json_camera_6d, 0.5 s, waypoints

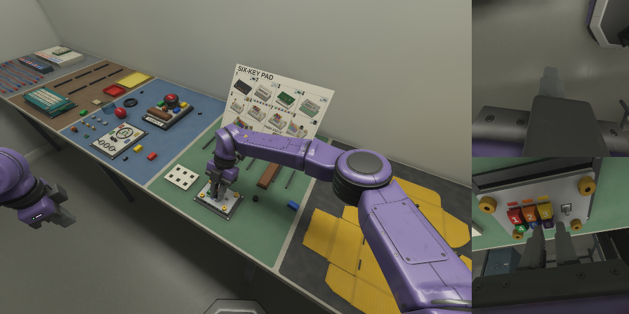R -64 130 666, -22 87 43, 86 38 -34, 18. L -434 164 506, 0 66 75, 63 58 -52, 0. Base. Camera 638, 0 -66 -75
{"right": {"position": [-0.064, 0.130, 0.666], "rotation": [0.466, -0.299, 0.833, 0.858, 0.383, -0.343], "gripper": 0.018}, "left": {"position": [-0.434, 0.164, 0.506], "rotation": [0.779, -0.473, 0.411, 0.627, 0.584, -0.516], "gripper": 0.000}, "base": [0.000, 0.000, 0.000]}

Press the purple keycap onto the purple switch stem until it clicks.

{"right": {"position": [-0.064, 0.125, 0.660], "rotation": [0.473, -0.302, 0.828, 0.853, 0.392, -0.344], "gripper": 0.000}, "left": {"position": [-0.433, 0.162, 0.506], "rotation": [0.779, -0.473, 0.411, 0.627, 0.585, -0.515], "gripper": 0.000}, "base": [0.000, 0.000, 0.000]}
